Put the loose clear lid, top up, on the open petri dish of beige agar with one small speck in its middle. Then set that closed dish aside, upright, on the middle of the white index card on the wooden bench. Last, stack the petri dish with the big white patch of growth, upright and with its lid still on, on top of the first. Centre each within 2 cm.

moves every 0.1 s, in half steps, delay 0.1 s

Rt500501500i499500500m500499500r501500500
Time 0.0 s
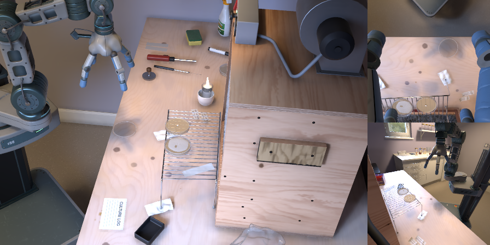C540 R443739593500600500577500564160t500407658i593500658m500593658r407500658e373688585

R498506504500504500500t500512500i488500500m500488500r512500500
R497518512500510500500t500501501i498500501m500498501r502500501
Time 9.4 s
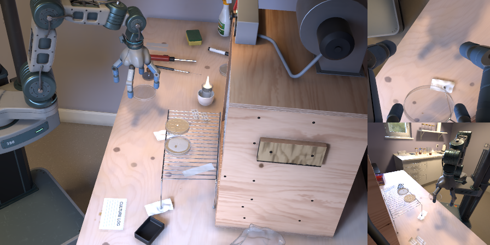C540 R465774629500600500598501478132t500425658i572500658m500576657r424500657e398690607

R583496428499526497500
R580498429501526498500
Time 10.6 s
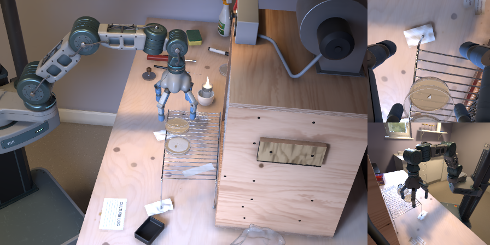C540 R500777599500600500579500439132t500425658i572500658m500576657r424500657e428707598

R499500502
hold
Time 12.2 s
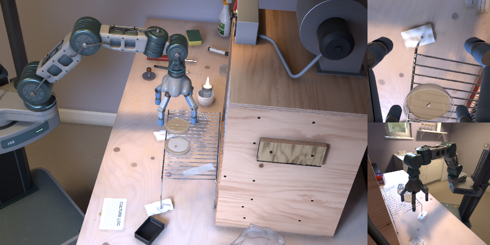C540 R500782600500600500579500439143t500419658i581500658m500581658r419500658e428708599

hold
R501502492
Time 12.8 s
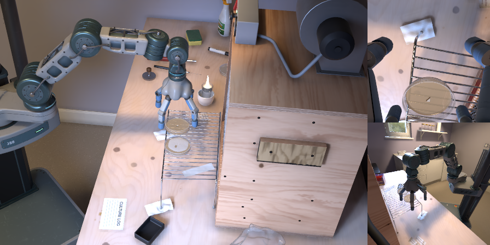C540 R501783594500600500579500439142t500420658i581500658m500581658r419500658e429708595

R504506456t500510500i490500500m500490500r510500500
R503504464t500511500i489500500m500488500r512500500
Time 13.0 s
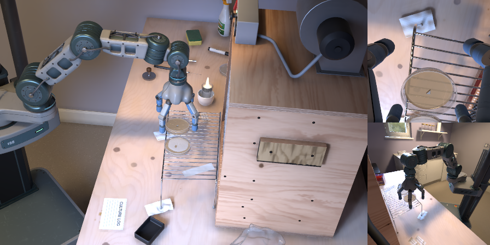C540 R501783589500600500579500439133t500424658i577500658m500577658r424500658e430709593

R503504475t500510500i489500500m500489500r511500500
Rt500502500i496500500m500495500r505500500
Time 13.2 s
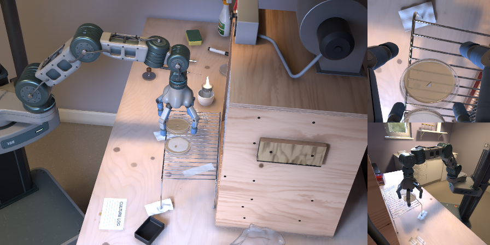C540 R502784586500600500579500439118t500432658i569500658m500569658r432500658e430710591

R502500496t500503500i497500500m500497500r503500500
Ri497500500m500496500r504500500
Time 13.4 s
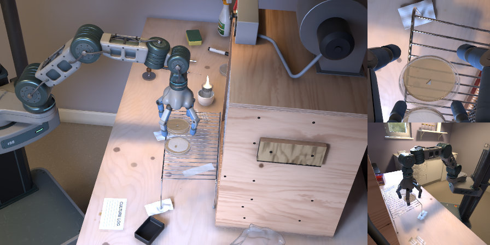C540 R502784586500600500579500439116t500432658i568500658m500567658r433500658e430710591

Rt500506500i491500500m500491500r509500500
Rt500501500i498500500m500498500r503500500
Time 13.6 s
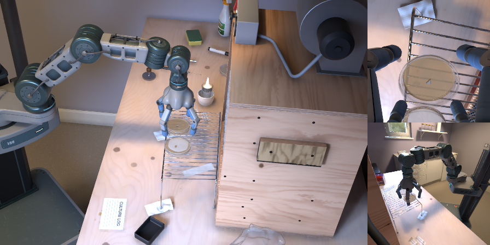C540 R502784586500600500579500439112t500434658i566500658m500565658r435500658e430710591

R500502500i501500500m500502500r498500500
R500504500
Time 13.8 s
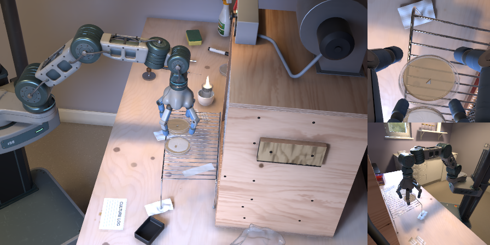C540 R502784586500600500579500439108t500436658i564500658m500563658r438500658e430710591

R500506500
R497506501
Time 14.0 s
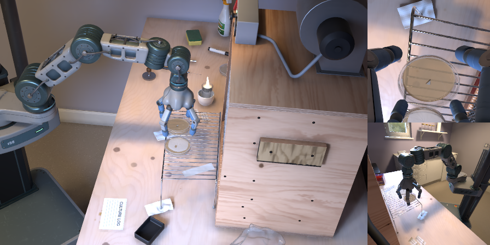C540 R502785586500600500579500439111t500435658i565500658m500565658r436500658e430710591

R497506501
R500506500
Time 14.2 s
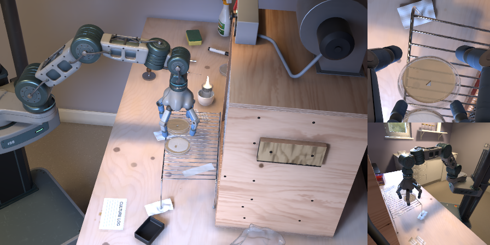C540 R502785586500600500579500439111t500435658i565500658m500566658r435500658e430710591

hold
R500500500
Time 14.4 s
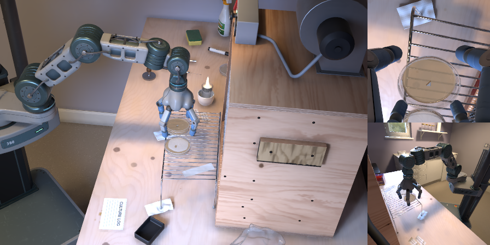C540 R502785586501600499579499439111t500435658i565500658m500565657r435500658e430710591

hold
hold
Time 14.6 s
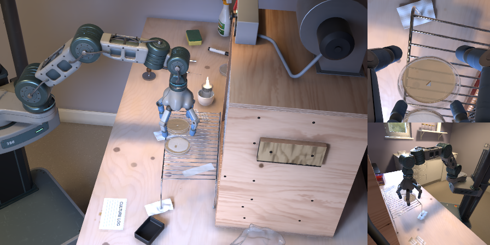C540 R502785586500600499579499439111t500435658i565500658m500565658r435500658e430710591

hold
hold
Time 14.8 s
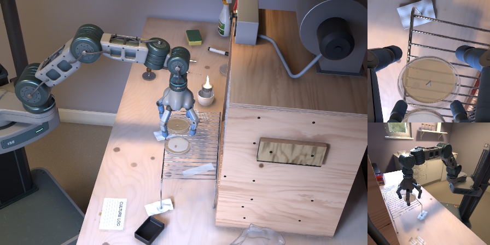C540 R502785586500600500579499439111t500435658i565500658m500566658r435500658e430710591

hold
Rt500510500i490500500m500489500r511500500
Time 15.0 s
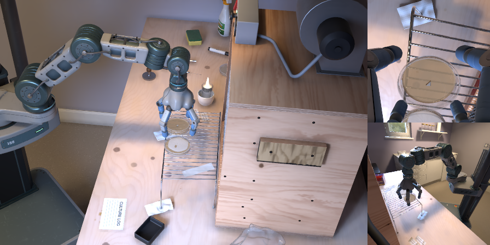C540 R502785586500600500579499439111t500435658i565500658m500566658r435500658e430710591

Rt500511500i489500500m500488500r512500500
R500498500t500511500i489500500m500488500r512500500
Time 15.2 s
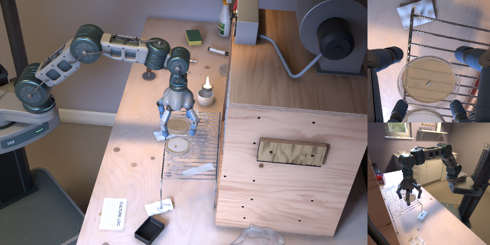C540 R502785586500600500579499439103t500440658i563500658m500562658r439500658e430710591

Rt500512500i489500500m500488500r512500500
Rt500506500i488500500m500489500r510500500
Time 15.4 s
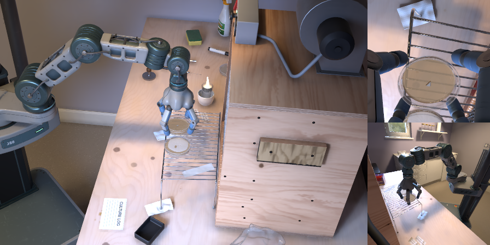C540 R502785586500600500579500439089t500446658i556500658m500554658r446500658e430710591

Rt500499500i490500500m500501500r505500500
Rt500502499i497500499m500496499r503500499
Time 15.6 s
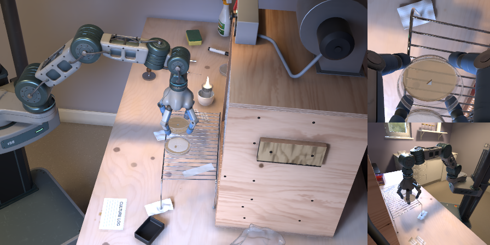C540 R502785586500600500579500439082t500450658i552500658m500551658r450500658e430710591

Rt500507498i494500498m500491498r508500498
Rt500509499i490500498m500488498r511500498
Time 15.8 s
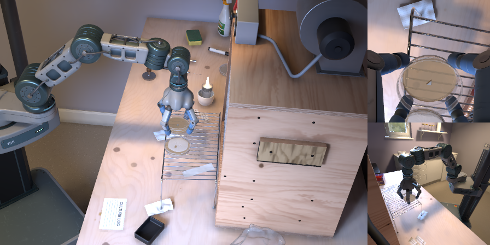C540 R502785586500600500579500439082t500450657i552500658m500551657r450500658e430710591

Rt500507499r511500498
hold
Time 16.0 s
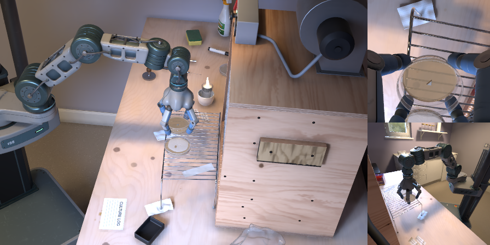C540 R502785586500600500579500439081t500451657i551500657m500551657r451500657e430710591

hold
R498486499
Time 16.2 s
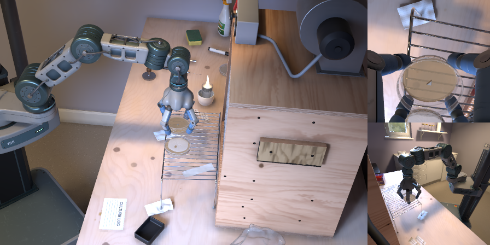C540 R502785586500600500579500439081t500451657i551500657m500551657r451500657e430710591

R497468497
R490450484
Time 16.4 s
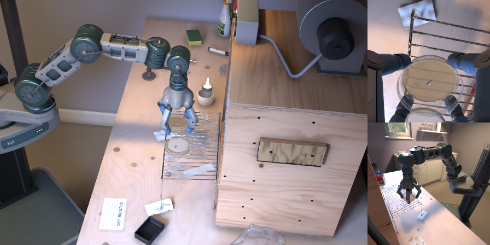C540 R502783586500600500579500439081t500451657i551500657m500551657r451500657e430710591

R477442468
R460460443
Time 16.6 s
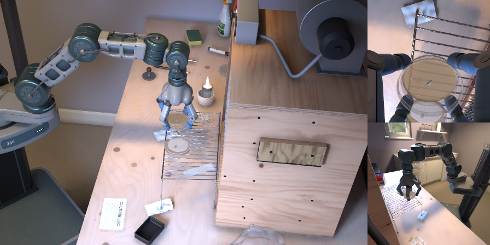C540 R499776583500600500579500439081t500451657i551500657m500551657r451500657e427707590

R445484423
R439498411
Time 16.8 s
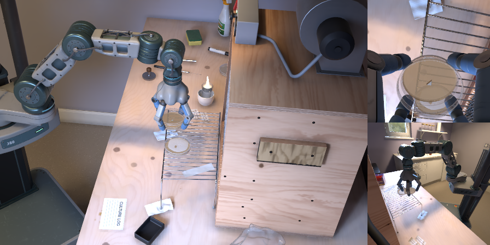C540 R494774575500600500579499439081t500451657i551500657m500551657r451500657e422703586

R437500410
R436500412
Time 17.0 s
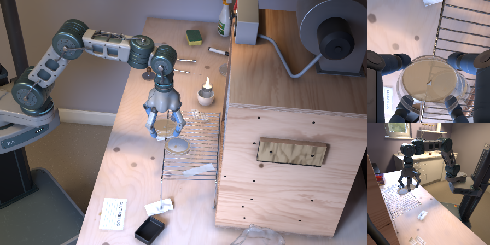C540 R489774567501600500579499439081t500451657i551500657m500551657r451500657e420702583

R436500412
R437500410
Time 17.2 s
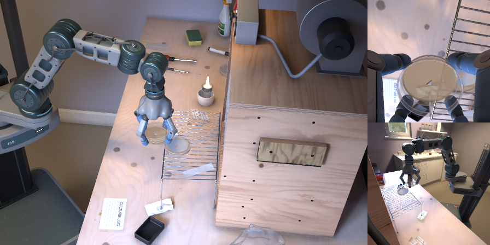C540 R482774558501600500579499439081t500451657i551500657m500551657r451500657e414699579

R437500410
R438506413
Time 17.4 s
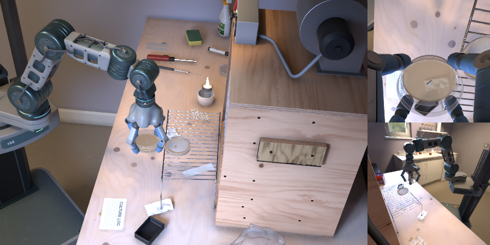C540 R474774546501600500579500439081t500451657i551500657m500551657r451500657e408696573

R438512413
R439522416
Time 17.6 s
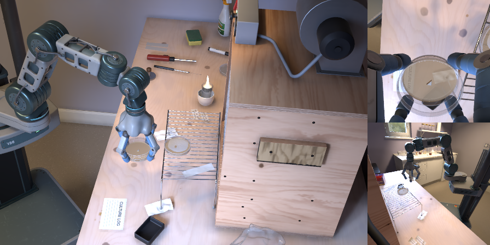C540 R469775539500600500579500439081t500451657i551500657m500551657r451500657e406696571

R443532417
R447548423
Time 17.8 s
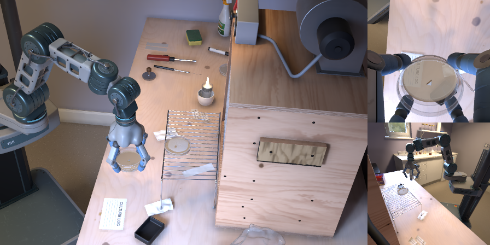C540 R462778530500600500579500439081t500451657i551500657m500551657r451500657e402695567

R452564432
R461578445
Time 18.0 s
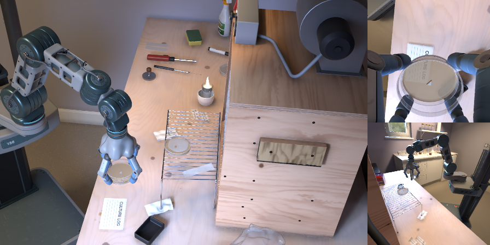C540 R456786520500600500579500439081t500451657i551500657m500551657r451500657e400696560

R471590458
R482594477
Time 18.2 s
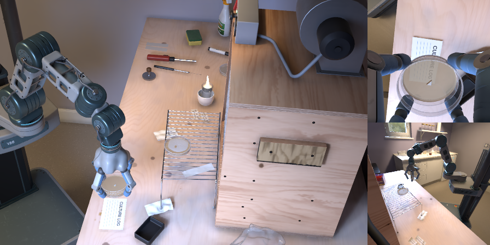C540 R453792517500600500579500439081t500451657i551500657m500551657r451500657e401697558

R492588490
R499566497
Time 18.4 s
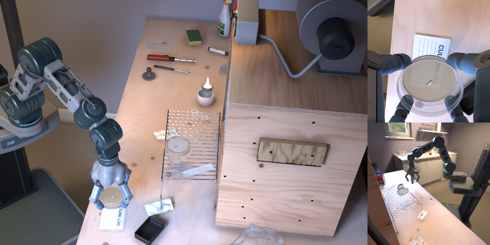C540 R451805514500600500579500439081t500451657i551500657m500551657r451500657e404701552

R500542500
R499520502
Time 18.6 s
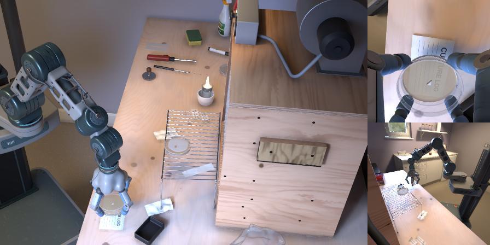C540 R451810514500600500579500439081t500451657i551500657m500551657r451500657e406702551

hold
R500500500
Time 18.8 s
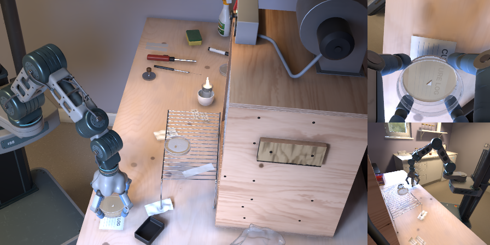C540 R451811514500600500579500439081t500451657i551500657m500551657r451500657e406703551

hold
hold
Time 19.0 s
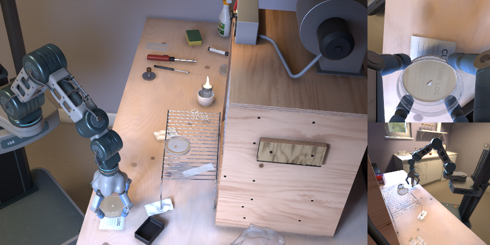C540 R451811514500600500579500439081t500451657i551500657m500551657r451500657e406703551

R500506500i490501499m501489498r511501498
R501516498i490501499m501489498r511501498
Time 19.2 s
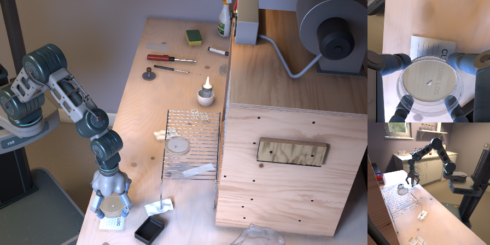C540 R451811514500600500579500439081t500451657i551500657m500551657r451500657e406703551

R501524498i490501498m501489498r511501498
R501526498i490501498m501489498r510501498
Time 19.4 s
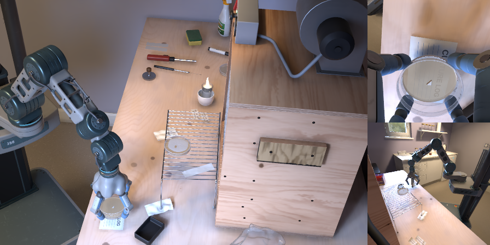C540 R452814514500600500579500439081t500451657i551500658m500551657r451500657e407704550

R500520500i490501498m501489498r510501498
R500514500t500505499i493501499m501492499r508501499
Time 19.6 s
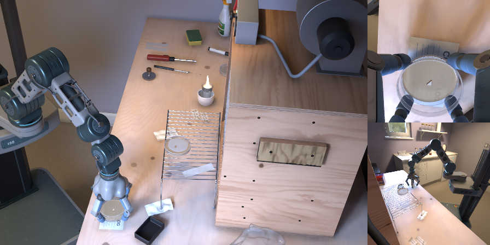C540 R452816514500600500579500439081t500451657i551500657m500551657r451500657e408705549

Rt500502500i498500500m500497500r503500500
Rt500499500i501500500m500501500r499500500
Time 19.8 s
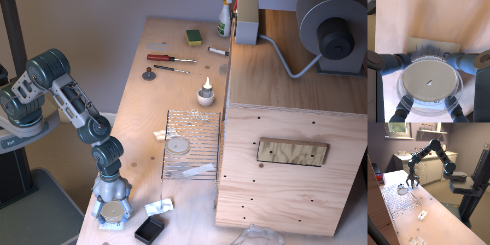C540 R452817514500600500579500439081t500451657i551500657m500551657r451500657e408705549

R500500500t500497500i503500500m500503500r497500500
Rt500495500i505500500m500505500r495500500
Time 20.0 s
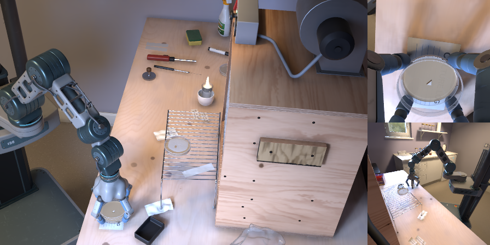C540 R452817514500600500579500439083t500450657i552500658m500552658r450500658e408705549

Rt500486500i513500500m500513500r486500500
Rt500489500i511500500m500509500r488500500
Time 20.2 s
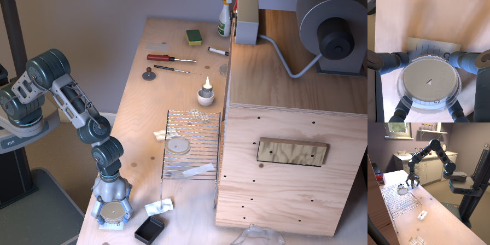C540 R452817514500600500579500439094t500444658i557500658m500557658r445500658e409705549

Rt500493500i507500500r492500500
Rt500499500i501500500r498500500
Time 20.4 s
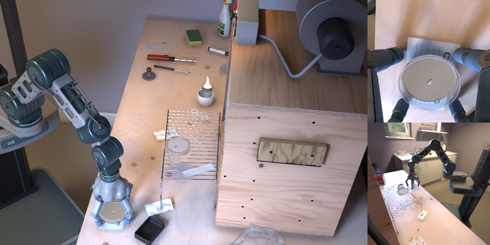C540 R452817514500600500579500439106t500437658i563500658m500562658r437500658e409705549

hold
hold
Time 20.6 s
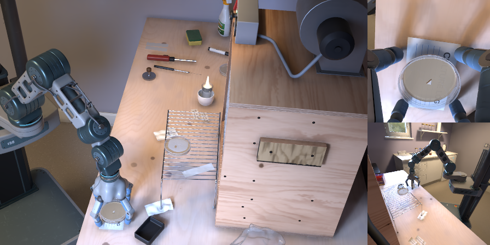C540 R452817514500600500579500439106t500437658i563500658m500562658r437500658e409705549

hold
R500484500
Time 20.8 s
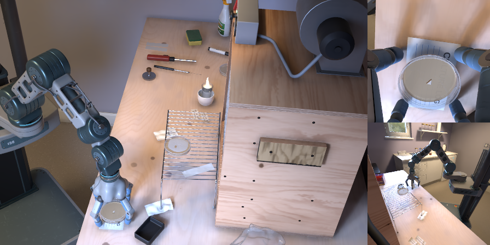C540 R452817514500600500579500439106t500437658i563500658m500562658r437500658e409705549

R500464500
R500436500
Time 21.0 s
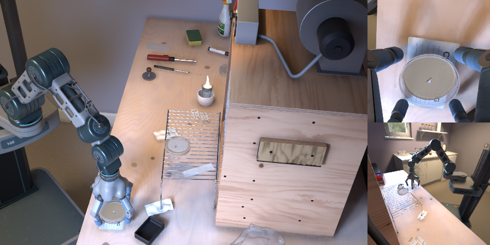C540 R452814514500600500579500439106t500437658i563500658m500563658r437500658e407704550

R503414503
R509398509
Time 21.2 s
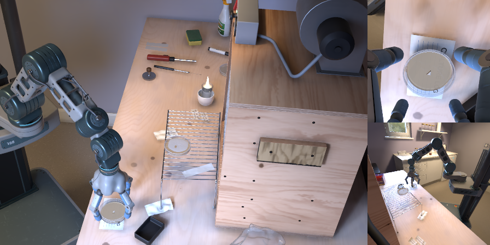C540 R452805514500600500579499439106t500437658i563500658m500563658r437500658e404701552

R519394517
R532398527
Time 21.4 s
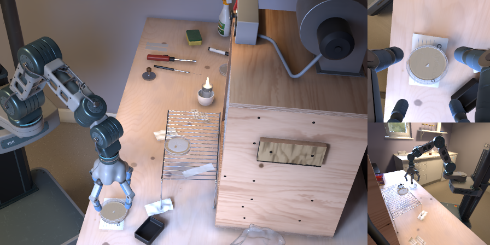C540 R454793516501600499579499439106t500437658i563500658m500563658r437500658e401698556

R545408538
R558424552
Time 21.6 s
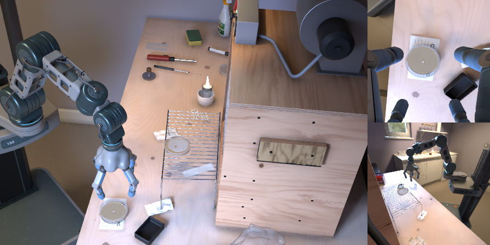C540 R458783519501600499579499439106t500437658i563500658m500563658r437500658e401697559

R569440562
R578460570
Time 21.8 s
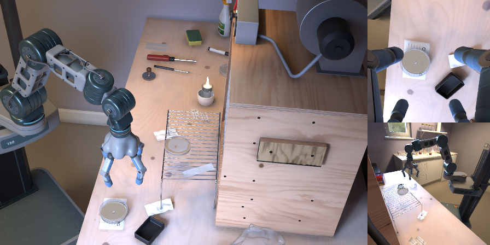C540 R465776526500600500579499439106t500437658i563500658m500563658r437500658e404697563

R583476574
R585490575
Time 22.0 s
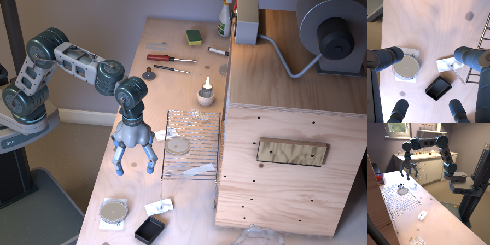C540 R474774534500600500579500439106t500437658i563500658m500563658r437500658e409699566

R585498575
R585500575
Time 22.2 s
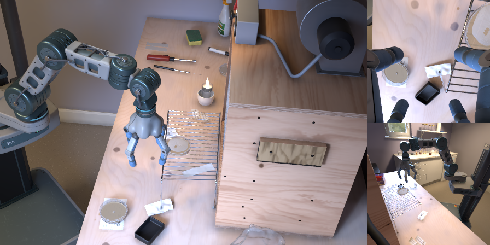C540 R480773540500600500579500439106t500437658i563500658m500563658r437500658e413700567

R585502575
R580504571
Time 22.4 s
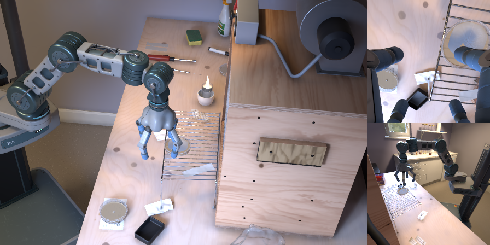C540 R489773548500600500579500439106t500437658i563500658m500563658r437500658e419704570

R571510562
R547520541
